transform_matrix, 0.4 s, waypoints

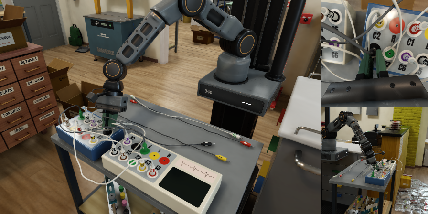R 613 -223 916, 44 15 -89, 33 -94 0, 11. Base. Camera 1004 283 1372, -69 -50 -53, -59 81 1
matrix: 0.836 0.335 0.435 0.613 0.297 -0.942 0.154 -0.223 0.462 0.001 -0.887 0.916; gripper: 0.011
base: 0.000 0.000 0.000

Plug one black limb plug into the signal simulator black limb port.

matrix: 0.836 0.336 0.434 0.612 0.298 -0.942 0.157 -0.222 0.461 -0.002 -0.887 0.916; gripper: 0.022
base: 0.000 0.000 0.001
